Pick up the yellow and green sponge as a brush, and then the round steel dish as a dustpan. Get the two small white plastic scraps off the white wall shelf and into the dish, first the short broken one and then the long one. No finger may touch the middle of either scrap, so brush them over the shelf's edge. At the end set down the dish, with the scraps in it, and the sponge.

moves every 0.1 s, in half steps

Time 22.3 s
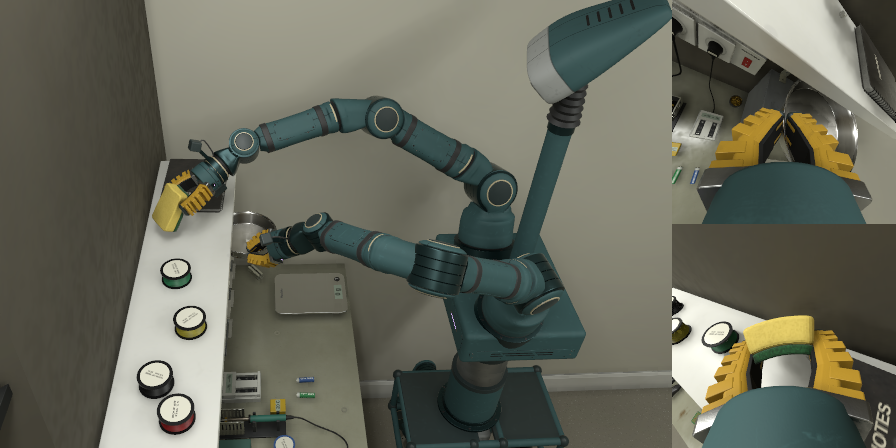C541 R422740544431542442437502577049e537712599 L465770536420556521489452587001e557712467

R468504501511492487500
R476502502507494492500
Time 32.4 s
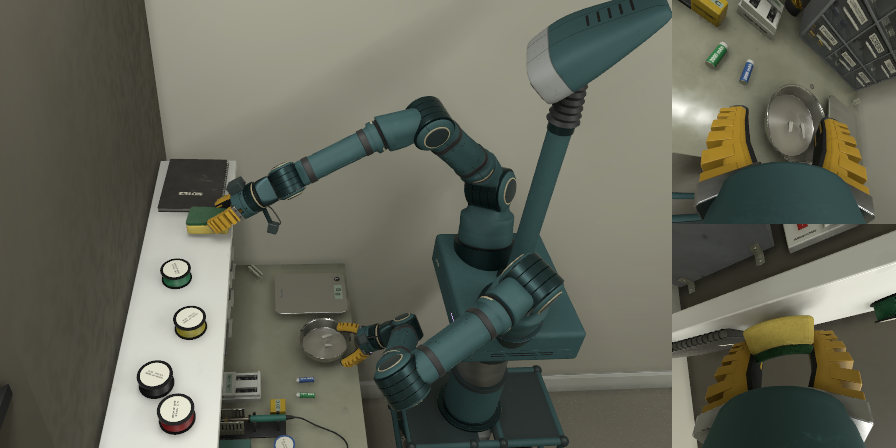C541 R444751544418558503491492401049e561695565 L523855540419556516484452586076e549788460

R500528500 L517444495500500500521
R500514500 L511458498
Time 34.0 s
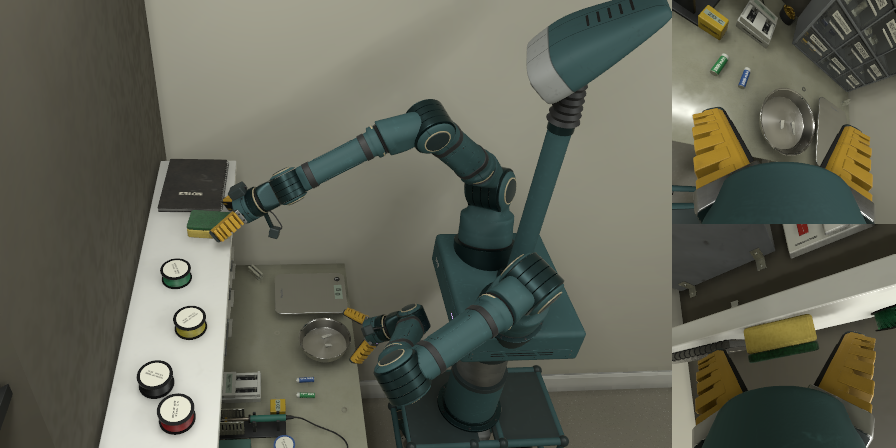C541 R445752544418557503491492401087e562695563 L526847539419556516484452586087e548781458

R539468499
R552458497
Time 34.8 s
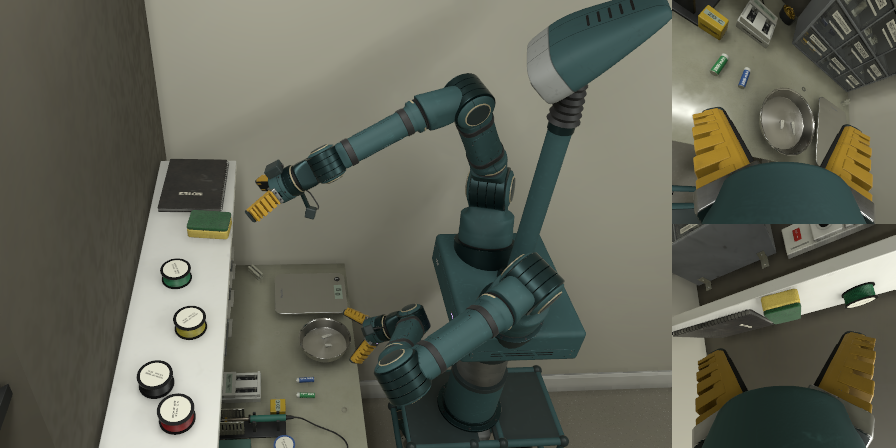C541 R465737543418557502492492401087e581681568 L526847539418556516484452586087e548781458

hold
R501500498
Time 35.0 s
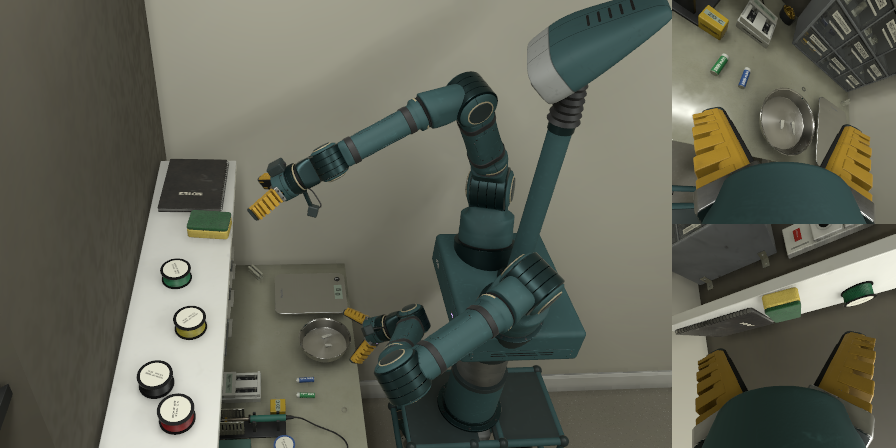C541 R467735543418557503491492401087e582681569 L526847539418556516484452586087e548781458

hold
hold
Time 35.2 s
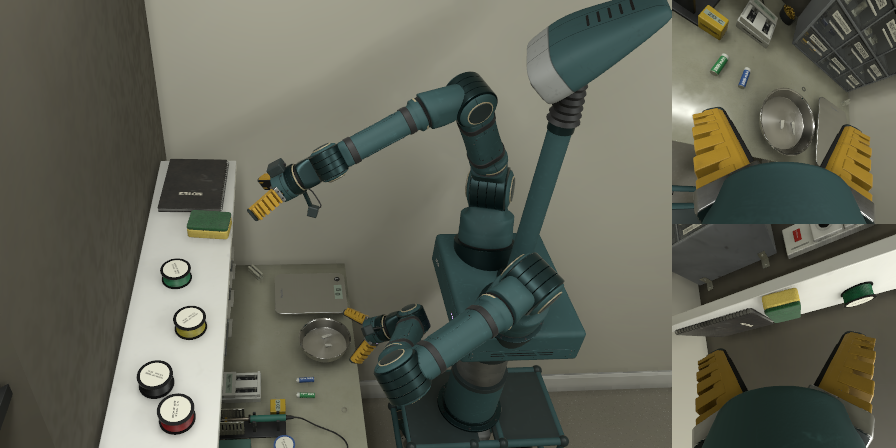C541 R467735543418557503491492401087e582681569 L526847539418556516484452586087e548781458

hold
hold
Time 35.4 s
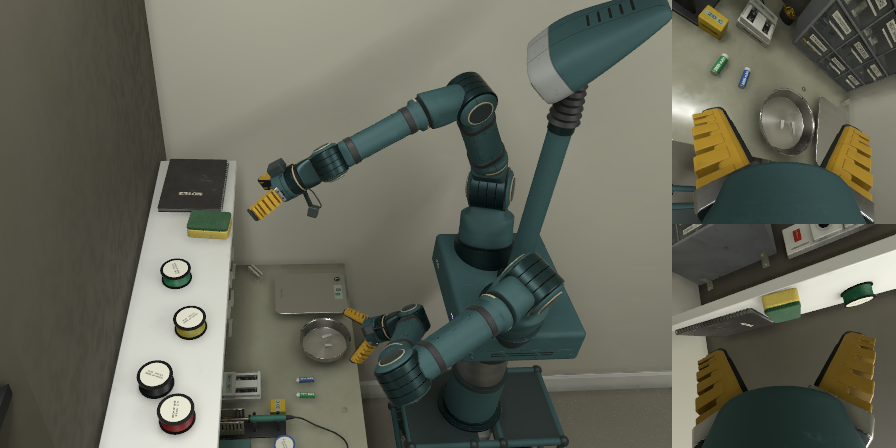C541 R467735543418557503491492401087e582681569 L526847539418556516484452586087e548781458

hold
hold
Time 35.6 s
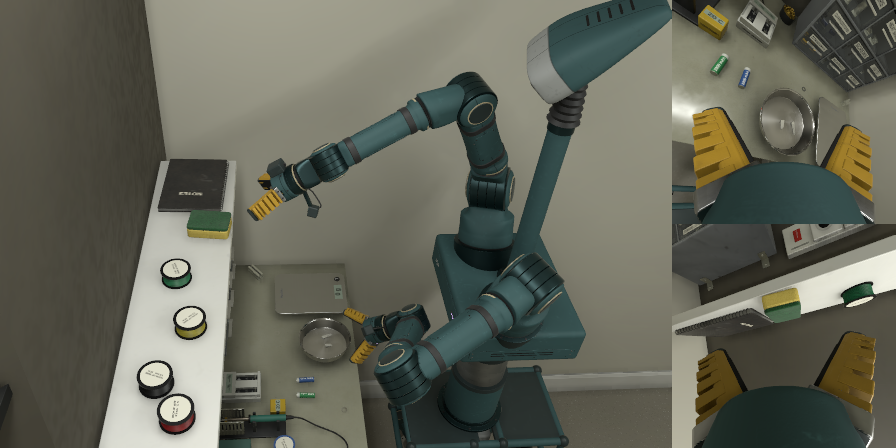C541 R467736543418557503491492401087e582681569 L526847539418556516484452586087e548781458

hold
hold
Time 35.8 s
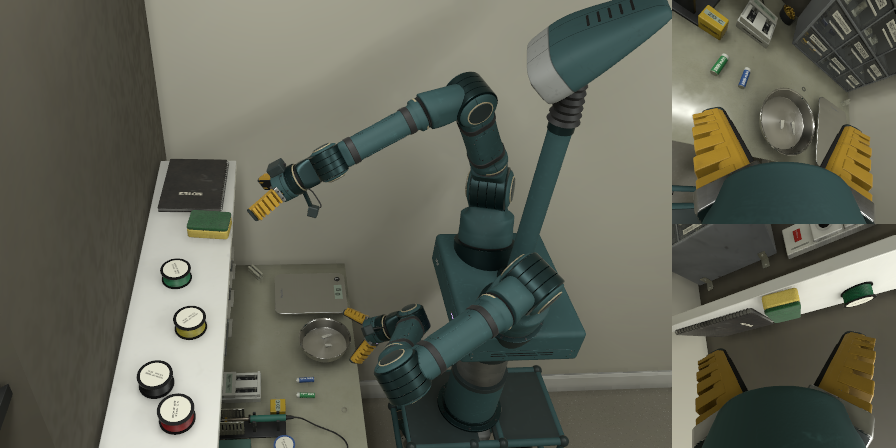C541 R467735543418557503491492401087e582681569 L526847539418556516484452586087e548781458

done
